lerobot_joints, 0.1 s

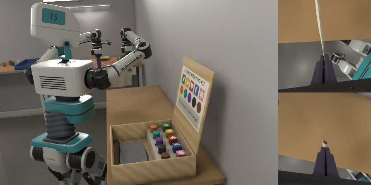R joints 117 36 -93 81 -70 106 104, 492 -208 240, 0 0 -100, -83 -56 0, 2. L joints 116 6 -82 85 -65 102 28, 378 -34 242, -1 0 -100, -83 -56 1, 2. Torso joints 268. Base. Camera -1050 -899 642, 88 35 -33, 36 -93 -5
{"right_j1.pos": 116.9, "right_j2.pos": 35.8, "right_j3.pos": -92.9, "right_j4.pos": 81.0, "right_j5.pos": -69.9, "right_j6.pos": 106.0, "right_j7.pos": 103.7, "right_grip.pos": 2, "left_j1.pos": 115.5, "left_j2.pos": 6.0, "left_j3.pos": -81.8, "left_j4.pos": 84.9, "left_j5.pos": -64.6, "left_j6.pos": 102.2, "left_j7.pos": 27.5, "left_grip.pos": 2, "t1.pos": 267.9, "forward.pos": 0.0, "left.pos": 0.0, "turn_left.pos": 0.0}

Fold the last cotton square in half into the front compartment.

{"right_j1.pos": 116.9, "right_j2.pos": 36.1, "right_j3.pos": -92.9, "right_j4.pos": 81.2, "right_j5.pos": -70.0, "right_j6.pos": 106.0, "right_j7.pos": 103.7, "right_grip.pos": 4, "left_j1.pos": 115.5, "left_j2.pos": 6.0, "left_j3.pos": -81.8, "left_j4.pos": 84.8, "left_j5.pos": -64.5, "left_j6.pos": 102.2, "left_j7.pos": 27.6, "left_grip.pos": 3, "t1.pos": 267.9, "forward.pos": 0.0, "left.pos": 0.0, "turn_left.pos": -2.8}
